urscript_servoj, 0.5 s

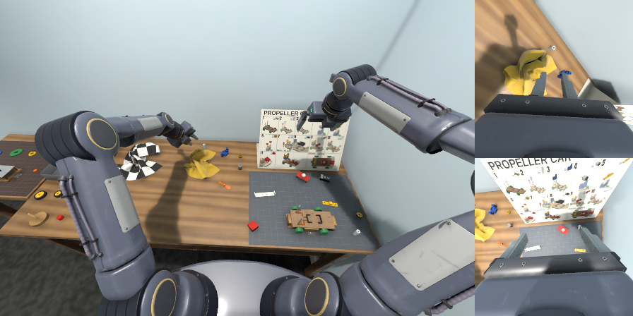R joints 23 23 42 80 -43 67 21, 568 -255 332, 41 0 -91, 0 -100 0, 110. L joints 4 40 -7 80 11 29 18, 660 247 160, 52 -24 -82, 48 -71 52, 30. Torso joints 498. Base. Camera 52 4 728, 66 3 -75, 5 -100 0
servoj([0.4098, 0.3980, 0.7279, 1.4001, -0.7457, 1.1615, 0.3728]) # right
rq_move(0) # right
servoj([0.0629, 0.6915, -0.1169, 1.4024, 0.1834, 0.5004, 0.3165]) # left
rq_move(186) # left
set_torso([0.498])
set_base([0.000, 0.000, 0.0000])

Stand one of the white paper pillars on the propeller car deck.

servoj([0.4112, 0.3957, 0.7288, 1.4021, -0.7435, 1.1613, 0.3720]) # right
servoj([-0.0608, 1.1581, -0.2545, 0.7508, -0.1297, 0.8334, 0.1162]) # left
set_base([0.000, 0.000, -0.0001])
